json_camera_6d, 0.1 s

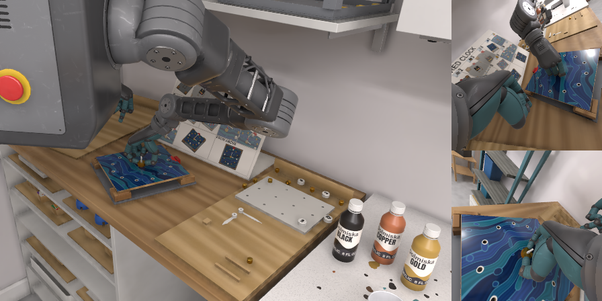R -257 44 1194, -5 89 44, -97 -15 19, 9, tips 16 29 107, 18 64 108, 7 43 67, -10 41 59. L -344 -104 1272, -6 89 45, -99 -11 8, 0, tips 21 -44 80, 17 -48 124, 7 -44 74, -10 -40 66. Base. Camera 1522, 6 -89 -45
{"right": {"position": [-0.257, 0.044, 1.194], "rotation": [-0.234, 0.422, -0.876, -0.971, -0.148, 0.188], "gripper": 0.009, "thumb": [0.016, 0.029, 0.107], "index": [0.018, 0.064, 0.108], "middle": [0.007, 0.043, 0.067], "ring": [-0.010, 0.041, 0.059]}, "left": {"position": [-0.344, -0.104, 1.272], "rotation": [-0.117, 0.441, -0.890, -0.991, -0.107, 0.078], "gripper": 0.000, "thumb": [0.021, -0.044, 0.080], "index": [0.017, -0.048, 0.124], "middle": [0.007, -0.044, 0.074], "ring": [-0.010, -0.040, 0.066]}, "base": [0.000, 0.000, 0.000]}

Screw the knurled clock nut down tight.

{"right": {"position": [-0.255, 0.045, 1.194], "rotation": [-0.567, 0.340, -0.750, -0.822, -0.296, 0.486], "gripper": 0.000, "thumb": [0.018, 0.035, 0.104], "index": [0.019, 0.057, 0.105], "middle": [0.007, 0.043, 0.065], "ring": [-0.010, 0.041, 0.057]}, "left": {"position": [-0.344, -0.104, 1.272], "rotation": [-0.117, 0.441, -0.890, -0.991, -0.107, 0.077], "gripper": 0.000, "thumb": [0.021, -0.044, 0.080], "index": [0.017, -0.048, 0.125], "middle": [0.007, -0.044, 0.074], "ring": [-0.010, -0.040, 0.067]}, "base": [0.000, 0.000, 0.000]}
